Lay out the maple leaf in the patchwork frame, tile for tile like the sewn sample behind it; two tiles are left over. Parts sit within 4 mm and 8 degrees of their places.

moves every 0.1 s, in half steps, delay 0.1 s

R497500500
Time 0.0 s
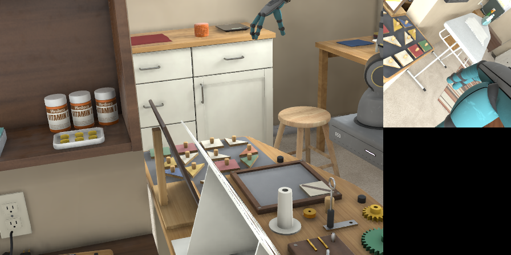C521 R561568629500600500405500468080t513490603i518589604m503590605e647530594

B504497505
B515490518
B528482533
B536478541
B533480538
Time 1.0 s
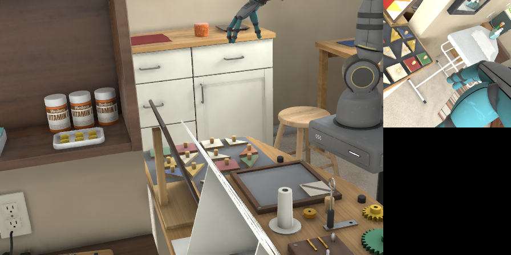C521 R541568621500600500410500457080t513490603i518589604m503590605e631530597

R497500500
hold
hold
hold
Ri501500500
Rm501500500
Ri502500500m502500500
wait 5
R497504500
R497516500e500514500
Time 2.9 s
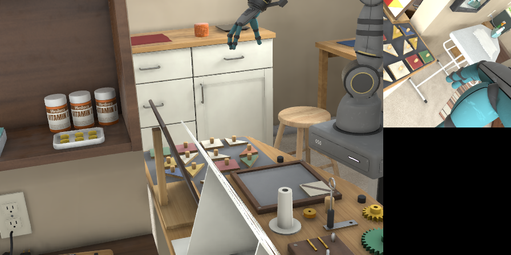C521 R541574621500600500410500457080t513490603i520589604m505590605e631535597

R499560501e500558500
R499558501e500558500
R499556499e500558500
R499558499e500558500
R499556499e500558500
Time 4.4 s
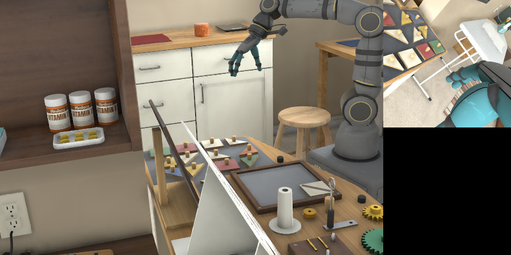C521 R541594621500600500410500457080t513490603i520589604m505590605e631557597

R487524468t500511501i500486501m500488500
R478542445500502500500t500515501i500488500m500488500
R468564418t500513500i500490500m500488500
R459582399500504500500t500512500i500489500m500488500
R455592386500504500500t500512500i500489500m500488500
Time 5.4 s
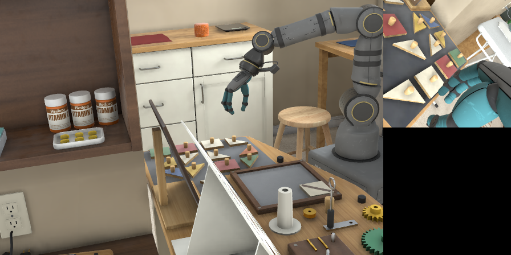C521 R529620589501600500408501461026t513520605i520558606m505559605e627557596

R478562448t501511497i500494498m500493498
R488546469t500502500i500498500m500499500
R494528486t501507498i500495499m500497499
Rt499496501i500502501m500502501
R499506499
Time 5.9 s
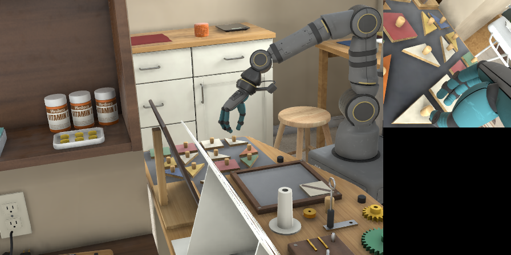C521 R526629582500600500408500461015t513526603i520553605m505555604e623557596

hold
Rt500498501
hold
R499502501
R497514500
R497528500t500503500i500497500m500497500
R497534500t500506500i500495500m500495500
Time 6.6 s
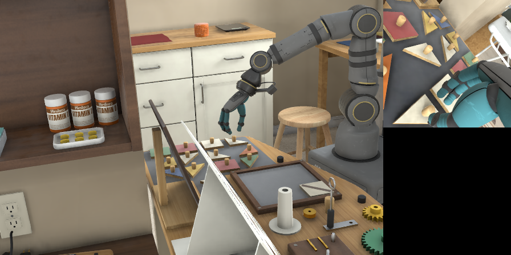C521 R526630582500600500408500461021t513522605i520556605m505556605e623557596

R497532500i500495500
R500524500t500505500i500495500m500495500
R500516500t500505500i500495500m500495500
Rt500505500i500495500m500495500
Rt500501500i500497500m500495500
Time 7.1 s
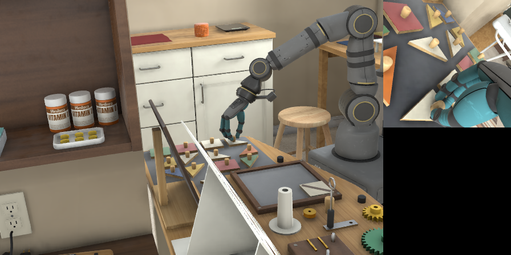C521 R526635582500600500408500461008t513529605i520550606m505550605e620557596

Rt500504499i500498499m500499499
Rt501508497i499496498m500498498
Rt501510497m500498498
Ri499495498m500496498
R499498499
R499490499
R499480499
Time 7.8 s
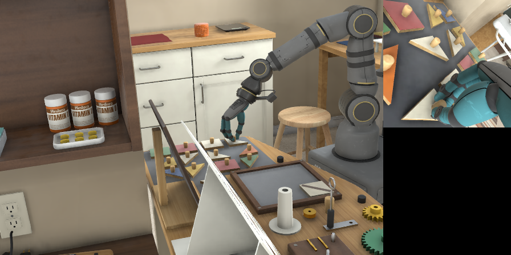C521 R526635582500600500408500461005t513530605i520548605m505548605e620557596

R500466494
R501456484
R504452456
R508454426
R511464388
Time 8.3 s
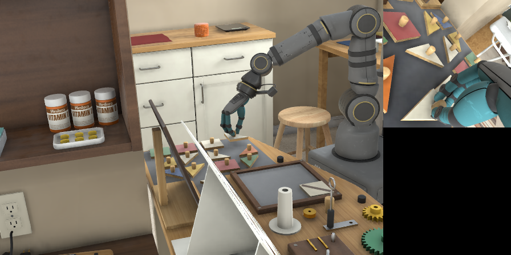C521 R526630580500600500408500461005t513530605i521548605m506548605e623557596

R515476358
R518486339
R519492329
R521496327
R522498326
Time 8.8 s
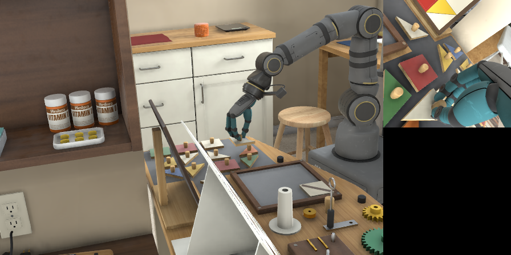C521 R529625552500600500408500461005t513530605i521548605m506548605e621557593

R522500326
R519500326
R519498326499500501500
R519498326
R521498333
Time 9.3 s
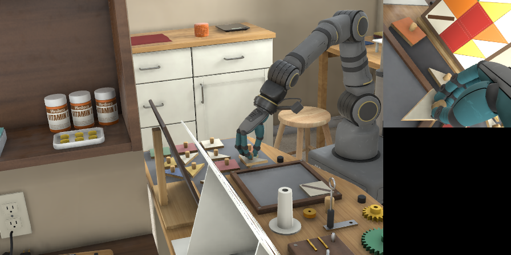C521 R533625522500600501408501461005t513530605i521548605m506548605e610559588

R519500343
R515506367
R513514395
R506526431
R504534459
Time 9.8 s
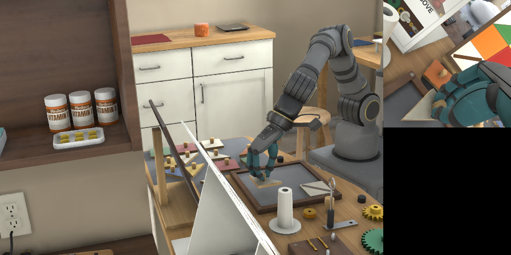C521 R536626492500600501408500461005t513530605i521548605m506548605e596568572

R501530482
hold
hold
hold
hold
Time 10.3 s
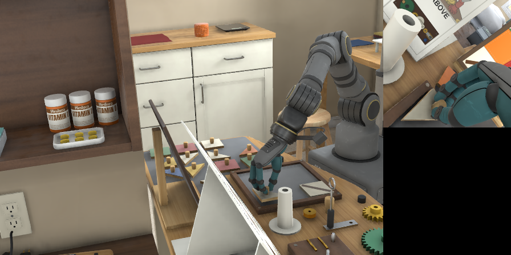C521 R537630488500600500408500461005t513530605i521548605m506548605e595570570

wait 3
R499498501
hold
hold
R500500503499502499500t502509497
R500504503499504499500
R500510503e493502501
R500518503
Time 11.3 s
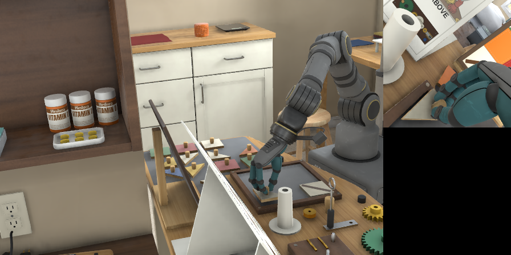C521 R537630488500600499407500462005t513531604i521548605m506548605e595570570

R497518500
R496514496t501507498i499496499m500497499
R496508496t500502500i500499500m500499500
R497506497t500499500i500501500m500501500
Rt500499500i500501500m500501500
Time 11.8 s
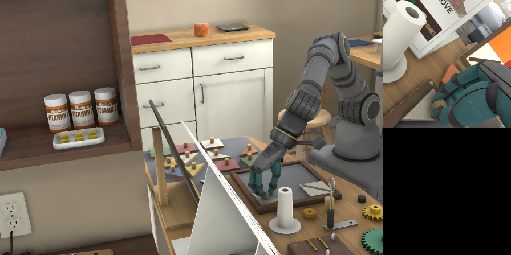C521 R536633488500600500407500463006t513530605i521549606m506548605e594571570

Rt500498500i500502500m500502500
Rt500498500i500503500m500503500
Rt500494500i500506500m500506500
Rm500506500
Ri499504500
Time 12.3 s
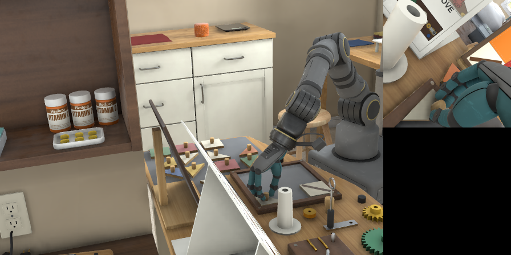C521 R536633488500600500407500463018t513524605i521555606m506554605e594571569

hold
R500496500
R500486500
R499474501
R494462506
R486458514
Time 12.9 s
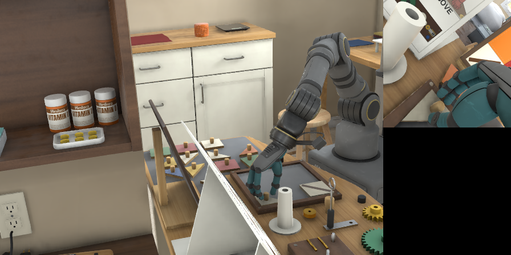C521 R536632488500600500407500463021t513522605i520556606m506556605e594571570

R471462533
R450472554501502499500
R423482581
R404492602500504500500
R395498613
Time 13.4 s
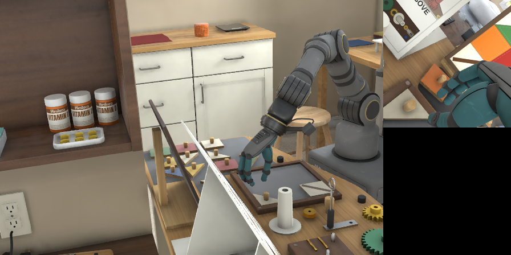C521 R530626494501600500407500463021t513522605i520556606m506556605e593569573

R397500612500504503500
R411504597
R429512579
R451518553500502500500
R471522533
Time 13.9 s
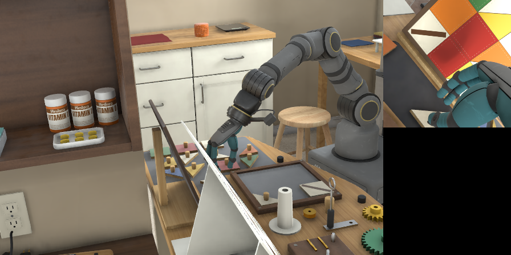C521 R512626513500600500406500465021t513522605i520556606m506556605e590568581

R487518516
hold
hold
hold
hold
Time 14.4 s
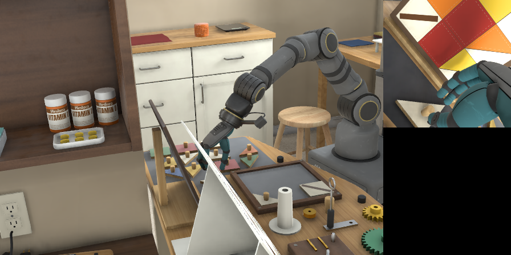C521 R509629517500600500406500466021t513522605i520556606m506556605e589569582

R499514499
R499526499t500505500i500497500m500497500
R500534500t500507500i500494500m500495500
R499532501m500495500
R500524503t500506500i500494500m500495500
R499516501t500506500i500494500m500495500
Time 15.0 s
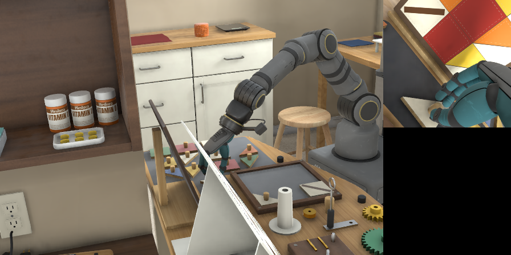C521 R509634517500600500406500466010t513528605i520551606m506552605e588570582

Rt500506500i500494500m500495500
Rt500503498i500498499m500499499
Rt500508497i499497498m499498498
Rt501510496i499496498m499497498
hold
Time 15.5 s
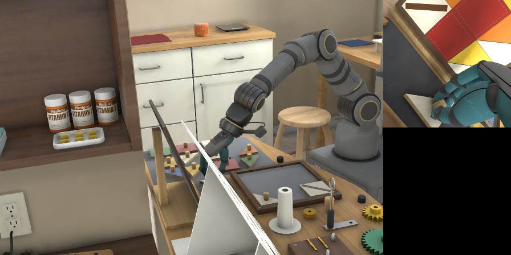C521 R509635517500600500406500466005t513531605i521548606m505549605e588570582

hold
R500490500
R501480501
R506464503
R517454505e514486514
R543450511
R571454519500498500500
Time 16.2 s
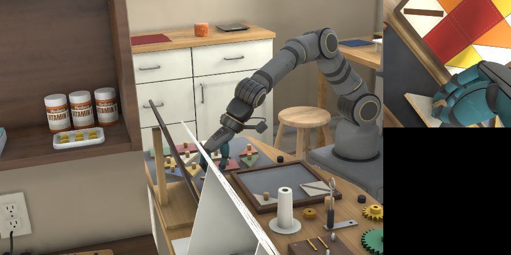C521 R510631518500600500406500466005t513532604i521549606m505549605e590568583

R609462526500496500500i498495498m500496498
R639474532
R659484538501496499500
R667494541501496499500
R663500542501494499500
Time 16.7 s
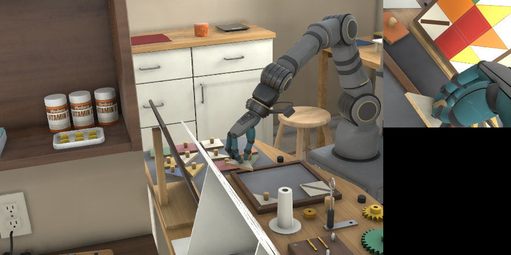C521 R529624522499600499407499464005t513531604i520549606m505549605e607559588

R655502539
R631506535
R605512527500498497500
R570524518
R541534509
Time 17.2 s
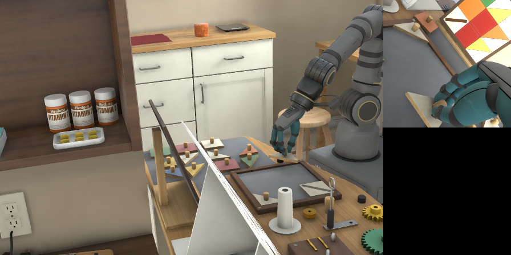C521 R559625529499600499408499461005t513531604i520549605m505549605e638558594

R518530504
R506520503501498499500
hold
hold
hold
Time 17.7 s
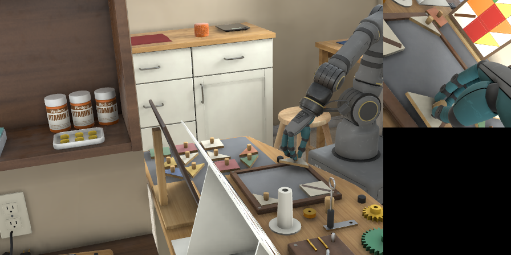C521 R562630529500600500408500461005t513531604i520549605m505549605e639558594

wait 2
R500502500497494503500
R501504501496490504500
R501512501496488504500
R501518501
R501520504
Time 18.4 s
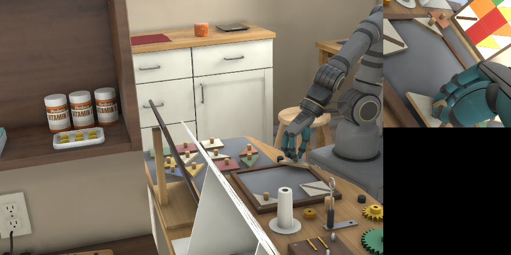C521 R563631530498600498410497456005t513531604i520549605m505549605e640558595

R503516506t500506498m500497499
R503510506t500502500i500499500m500499500
R501506504t500499500i500501500m500501500
Rt500499500i500502500m500501500
Rt500498500i500502500m500502500
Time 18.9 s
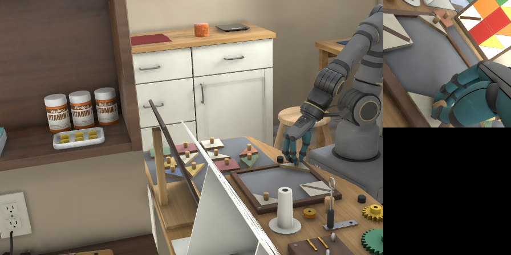C521 R563633530498600498411497455006t513530605i520549606m505550605e640558595

Rt500497500i500502500m500503500
Rt500494500i500505500m500506500
Rt500493500i500506500m500507500
Ri500504500m500504500
hold
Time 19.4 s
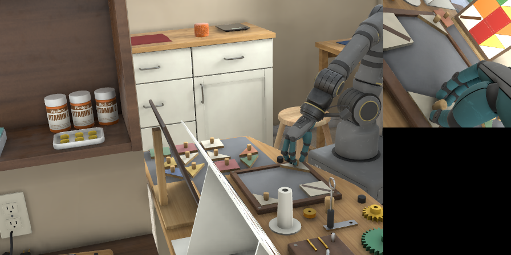C521 R563633530498600498411497455020t513524605i520556606m505557605e640558595

R499498501
R499488501
R499474501
R493462504
R486458511
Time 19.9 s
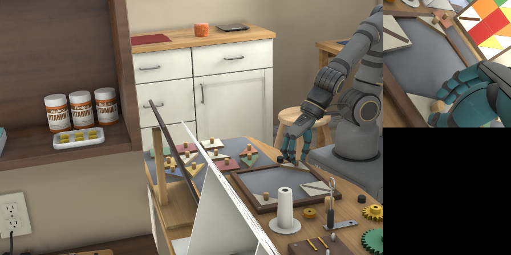C521 R563631530498600498411497455022t513522605i520556606m505557605e641558596

R469464529500502500500m501499500
R448472547
R423484570501504499500
R402492589501504499500
R389498602501506499500
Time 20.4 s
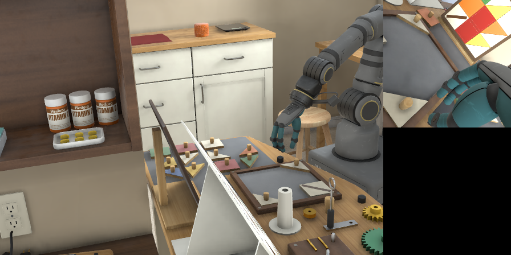C521 R556626538498600498410497456022t513522605i520556606m506556605e640558598

R382500609501506499500
R381500610501506499500
R381500613503506500500
R381502613503506500500
R382502612503506500500
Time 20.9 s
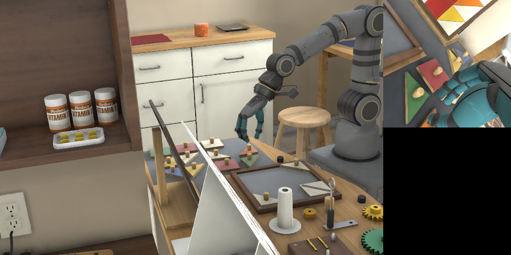C521 R534625558500600499409499459022t513522605i520556606m506556605e629557597

R384500607
R391500600501504501500
R408506586501504501500
R427512569
R451520547
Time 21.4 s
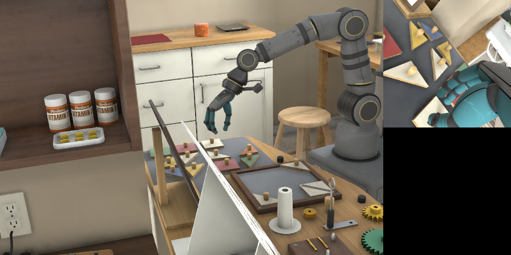C521 R512626578500600500407500462022t513522605i520556606m506556605e611558594

R471524527500502500500
R486520514
hold
hold
hold
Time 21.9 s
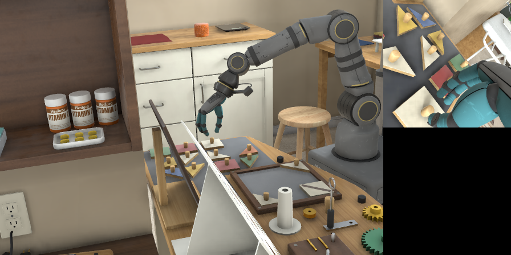C521 R509629582500600500407500463022t513522605i520556606m506556605e607559594

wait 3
R499500499
hold
hold
R500514497
R500526497t500504500i500496500m500497500
R500534497t500506500i500493500m500495500
R500532500t500506500
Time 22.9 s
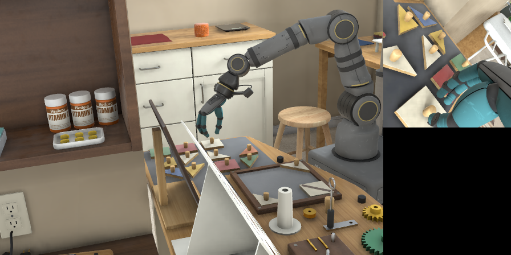C521 R509631581500600500407500463019t513523605i520555606m506555605e606559594

R500524500t500506500i500493500m500495500
R499516501t500506500i500493500m500495500
Rt500506499i500493499m500495500
Rt500503499i500497499m500499500
Rt500507497i499497498m499498498
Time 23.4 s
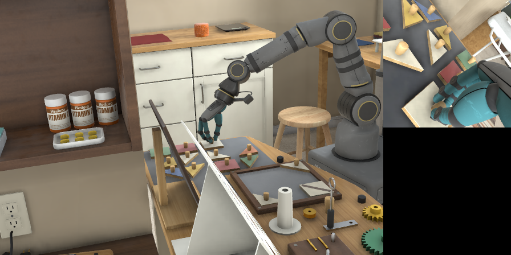C521 R509635581500600500407500463006t513529605i521546606m506549606e605560594

R500502500t501510497i498496498m499497498
hold
hold
R500492500t501507498
R500480500t501506498i499496499
R500466494
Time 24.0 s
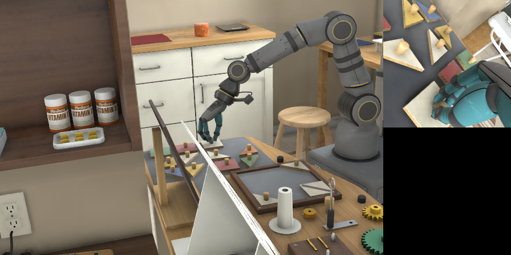C521 R509635581500600500407500463005t513530605i520546606m505550605e605560594

R504454484
R514452460
R525454432
R538464398
R548474371500498500500
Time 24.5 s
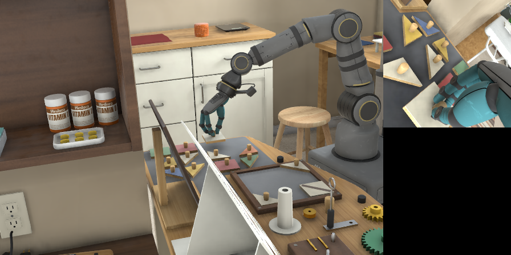C521 R512626573500600500407500463005t513530605i520546606m505549605e610558593

R556486354
R559492345t500508498
R559496342500498500500i499495498
R559498342t501509497m500496498
R558498347
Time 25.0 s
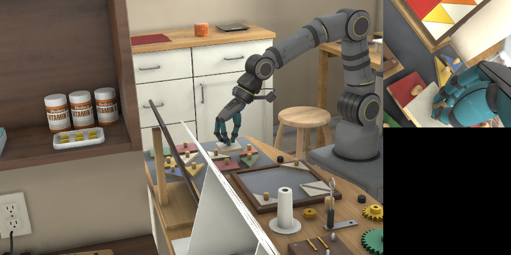C521 R523625544500600500408500462005t512530605i520546606m505549605e614558590

R554500357
R547504378497498500500
R536510403
R525524435
R514532463
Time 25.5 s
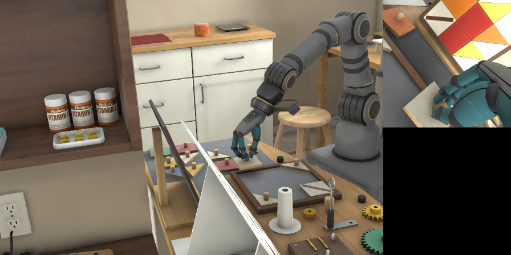C521 R530625523500600500408500461004t512531604i520546606m505549605e612559585

R505530483500500500500
R503518494
hold
hold
hold
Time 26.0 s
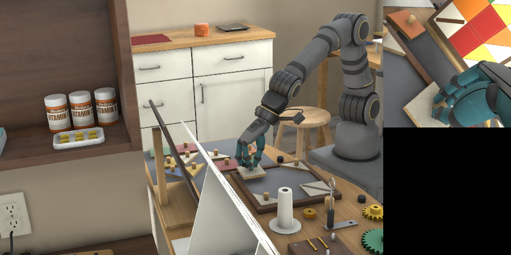C521 R532630519500600500408500461004t512531604i520546606m505549605e610559583

hold
hold
R499500501
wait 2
R500502503
R500506503497498500500
R500512503
R500518503
R497518503
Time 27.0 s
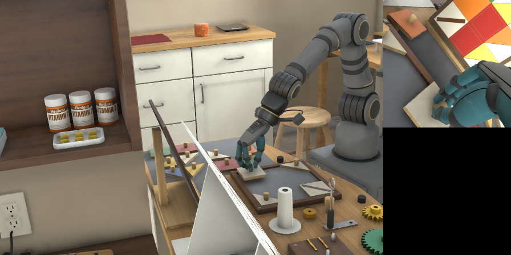C521 R532631520500600499408499460004t512531604i520546606m505549605e610559583

R494516506t501506498i499497499m500497499
R493510504t500502500i500499500m500499500
Rt500499500i500501500m500501500
Rt500499500i500501500m500501500
Rt500498500i500502500m500502500
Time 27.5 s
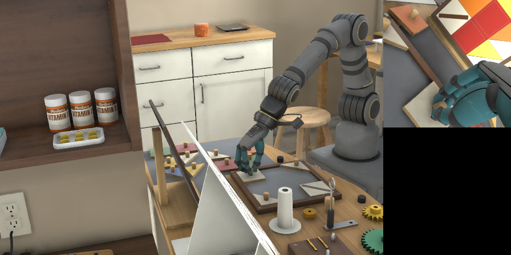C521 R531633520500600499408499460007t512529605i520547606m505550605e609560583

Rt500498500i500503500m500503500
R499500501t500495500i500508500m500506500
Rt500494500i499510499m500506500
Ri500507500m500503500
Ri500503500m500501500
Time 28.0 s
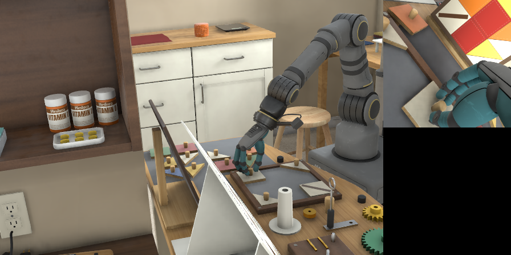C521 R531633520500600499408499460020t512523605i520556605m505556605e609560583

R499498501
R499488501
R499474501
R494462503
R485458507
R461464520
